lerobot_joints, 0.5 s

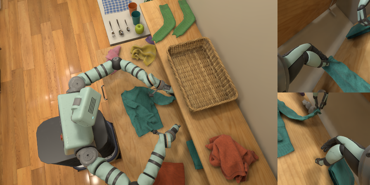R joints 112 79 -83 101 101 -55 40, 650 -202 885, 8 5 -100, 88 47 9, 34, tips 13 16 105, 17 62 105, 4 62 105. L joints 95 44 -52 86 60 -53 51, 734 1 924, 42 -28 -86, -73 46 -51, 0, tips 11 -32 106, 17 -43 106, 5 -43 106. Torso joints 88. Base. Camera 414 -392 2130, 8 37 -93, 96 -28 -4
{"right_j1.pos": 112.0, "right_j2.pos": 78.9, "right_j3.pos": -83.4, "right_j4.pos": 101.3, "right_j5.pos": 101.4, "right_j6.pos": -54.5, "right_j7.pos": 40.0, "right_grip.pos": 42, "right_thumb_x.pos": 12.8, "right_thumb_y.pos": 15.5, "right_thumb_z.pos": 104.5, "right_index_x.pos": 17.5, "right_index_y.pos": 62.2, "right_index_z.pos": 105.3, "right_middle_x.pos": 3.6, "right_middle_y.pos": 62.3, "right_middle_z.pos": 105.3, "left_j1.pos": 94.8, "left_j2.pos": 43.6, "left_j3.pos": -51.7, "left_j4.pos": 85.6, "left_j5.pos": 60.4, "left_j6.pos": -53.3, "left_j7.pos": 51.1, "left_grip.pos": 0, "left_thumb_x.pos": 11.4, "left_thumb_y.pos": -32.1, "left_thumb_z.pos": 105.6, "left_index_x.pos": 16.9, "left_index_y.pos": -43.0, "left_index_z.pos": 105.7, "left_middle_x.pos": 4.6, "left_middle_y.pos": -42.8, "left_middle_z.pos": 106.2, "t1.pos": 87.9, "forward.pos": 0.0, "left.pos": 0.0, "turn_left.pos": 0.0}

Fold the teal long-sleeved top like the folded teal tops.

{"right_j1.pos": 111.9, "right_j2.pos": 78.9, "right_j3.pos": -83.4, "right_j4.pos": 101.3, "right_j5.pos": 101.4, "right_j6.pos": -54.5, "right_j7.pos": 39.9, "right_grip.pos": 42, "right_thumb_x.pos": 12.7, "right_thumb_y.pos": 14.8, "right_thumb_z.pos": 104.6, "right_index_x.pos": 17.5, "right_index_y.pos": 62.1, "right_index_z.pos": 105.3, "right_middle_x.pos": 4.2, "right_middle_y.pos": 62.7, "right_middle_z.pos": 105.4, "left_j1.pos": 92.2, "left_j2.pos": 36.3, "left_j3.pos": -51.4, "left_j4.pos": 73.0, "left_j5.pos": 47.6, "left_j6.pos": -43.8, "left_j7.pos": 49.8, "left_grip.pos": 0, "left_thumb_x.pos": 15.2, "left_thumb_y.pos": -56.0, "left_thumb_z.pos": 95.9, "left_index_x.pos": 16.0, "left_index_y.pos": -27.6, "left_index_z.pos": 98.5, "left_middle_x.pos": 3.9, "left_middle_y.pos": -34.4, "left_middle_z.pos": 101.6, "t1.pos": 87.9, "forward.pos": 0.0, "left.pos": 0.0, "turn_left.pos": 0.0}
